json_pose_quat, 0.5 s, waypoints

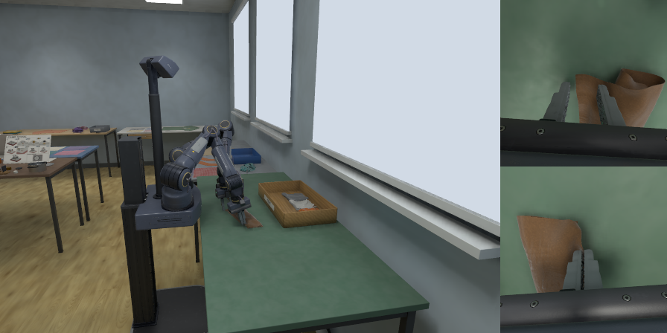R 383 -163 22, 20 4 -98, -95 -22 -20, 2. L 326 44 21, 5 1 -100, 97 23 5, 34. Base. Camera 144 -1588 688, 19 95 -25, 98 -19 0
{"right": {"position": [0.383, -0.163, 0.022], "rotation": [0.078, -0.779, 0.619, -0.066], "gripper": 0.002}, "left": {"position": [0.326, 0.044, 0.021], "rotation": [0.017, 0.621, 0.783, 0.022], "gripper": 0.034}, "base": [0.000, 0.000, 0.000]}

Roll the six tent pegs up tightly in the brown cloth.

{"right": {"gripper": 0.000}, "left": {"position": [0.326, 0.044, 0.013], "rotation": [0.013, 0.622, 0.783, 0.018]}}
